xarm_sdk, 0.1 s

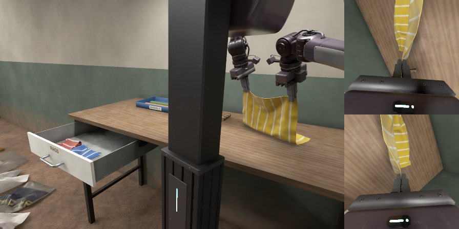R 342 -97 1045, 37 -6 -93, 90 -23 37, 2. L 400 131 1044, 35 -13 -93, -90 23 -37, 2. Base. Camera -515 -378 1202, 62 73 -28, 76 -65 0
right.set_servo_cartesian([341.7, -97.1, 1045.0, 158.1, -1.9, 76.3])
right.set_gripper_position(15)
left.set_servo_cartesian([399.6, 130.7, 1043.5, -158.5, -2.0, -105.0])
left.set_gripper_position(14)
base.move(0.0, 0.0, 0.0)

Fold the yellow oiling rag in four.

right.set_servo_cartesian([327.5, -93.1, 1030.2, 159.3, -1.7, 76.3])
right.set_gripper_position(3)
left.set_servo_cartesian([385.2, 134.1, 1029.0, -159.5, -2.0, -105.0])
left.set_gripper_position(0)
